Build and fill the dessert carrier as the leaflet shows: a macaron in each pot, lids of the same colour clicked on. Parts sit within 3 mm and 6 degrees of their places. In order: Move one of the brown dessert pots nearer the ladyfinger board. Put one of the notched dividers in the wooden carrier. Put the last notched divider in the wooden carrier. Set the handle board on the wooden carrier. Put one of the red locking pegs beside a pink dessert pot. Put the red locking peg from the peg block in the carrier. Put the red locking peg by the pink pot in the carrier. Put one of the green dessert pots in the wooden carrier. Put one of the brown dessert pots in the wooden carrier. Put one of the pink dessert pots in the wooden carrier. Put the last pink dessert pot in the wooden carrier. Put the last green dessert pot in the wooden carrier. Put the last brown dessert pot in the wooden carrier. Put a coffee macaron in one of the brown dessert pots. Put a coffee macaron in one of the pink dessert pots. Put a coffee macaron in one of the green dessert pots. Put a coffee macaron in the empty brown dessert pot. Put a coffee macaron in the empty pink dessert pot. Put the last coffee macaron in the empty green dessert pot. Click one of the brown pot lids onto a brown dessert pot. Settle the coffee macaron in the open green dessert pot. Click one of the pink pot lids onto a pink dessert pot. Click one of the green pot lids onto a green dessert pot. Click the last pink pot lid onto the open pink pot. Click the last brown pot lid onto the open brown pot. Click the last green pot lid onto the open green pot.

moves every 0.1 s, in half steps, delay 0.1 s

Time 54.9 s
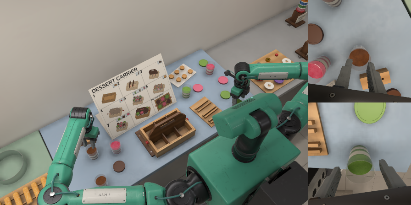C553 R606804478510599491567500574074e692738467 L418794406497599487402500521028e417727322

hold
hold
R499498498500500500495
R497488499
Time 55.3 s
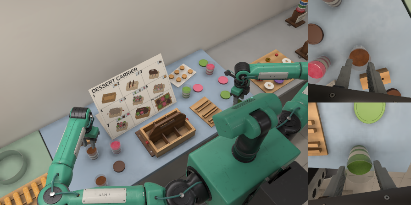C553 R606804478510599490567500574053e692738467 L418794407497599487402500521028e417727322

R493468499
R472452496500502500500
R443448493500504500500e451480544
R413454493500506500500e423478564
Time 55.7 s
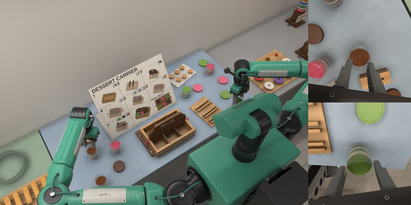C553 R600796478510599490568500573053e687736471 L418794406497599487402500521028e417727322

R389462492500508500500e395478576
R375472491500508500500e380480575
R373476490500510500500e370482567
R374478489501512502500e370484553
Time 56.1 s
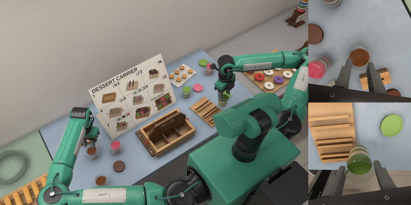C553 R575790476510599489573500569053e662732487 L418794407497599486402500521028e417727322

R373478490499512503500e370482542
R373480490499512503500
R373482490501512502500
R374482489501512502500
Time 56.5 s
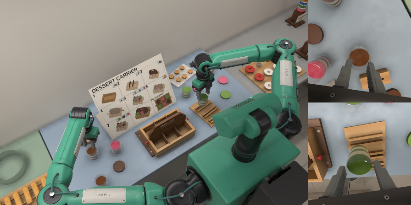C553 R547785474509599488579500562053e634728494 L418794406497599487402500521028e417727322

R374480489501512502500
R385486482501510502500
R402494473501508502500
R431504459e420498490
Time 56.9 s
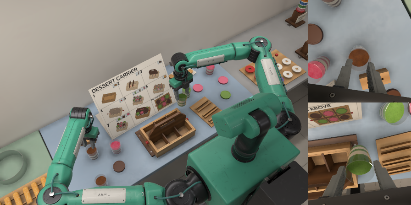C553 R524783471508599487583501556053e609727494 L418794406497599487402500521028e417727321

R465512447501504502500
R494518444
R514520449498500501500
R519514466
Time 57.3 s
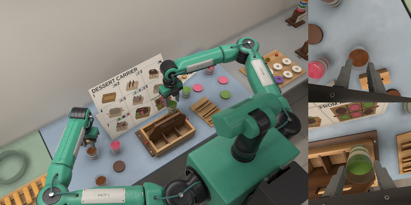C553 R517786460507599488584501554053e603728493 L418794406497599487402500521028e417727321

R511504485
hold
R502498499
hold
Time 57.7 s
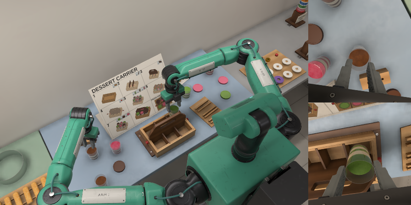C553 R518787457507599487584501554053e603728493 L418794406497599487402500521028e417727321

hold
R504498500
R504498500
R504498500
hold
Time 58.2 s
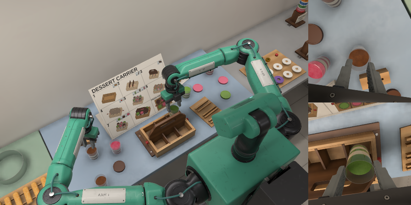C553 R519787457507599487584501554053e603728493 L418794406497599487402500521028e417727321

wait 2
L504498498500500500540
L504498498500500500540
L502498499500500500540
hold
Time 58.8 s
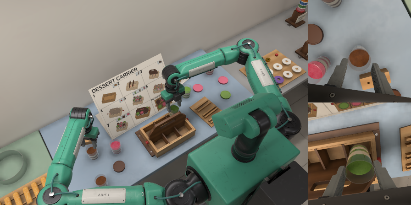C553 R519787457507599487584501554053e603728493 L418794406497599487402500521066e417727321

hold
hold
R505508496 L504504498
R509526490500502500500 L503516501
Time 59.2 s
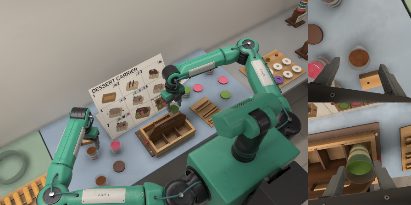C553 R519789457507599487584501554053e603729493 L418795406498599487402500521074e417727321

R511546489 L503530501
R506558493 L501540502
R503556497 L502540499
R501540497 L502530499
